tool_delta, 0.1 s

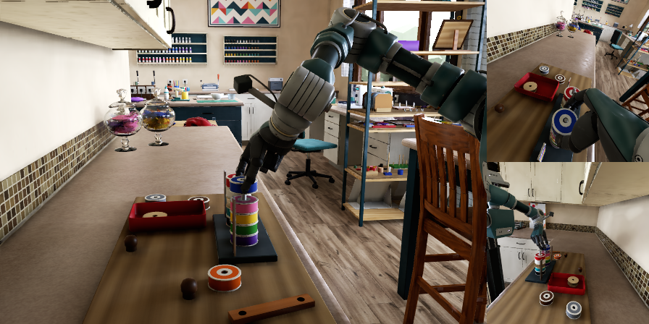R 2 215 788, -40 92 -4, -8 0 100, 49, tips 15 13 125, 24 77 126, 6 77 125, -10 42 56, -22 42 51. Base. Camera 366, 0 22 98, 100 0 0

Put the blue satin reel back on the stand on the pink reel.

R493500515500500500485t501513499i499494499m500494499r500499501l501500500
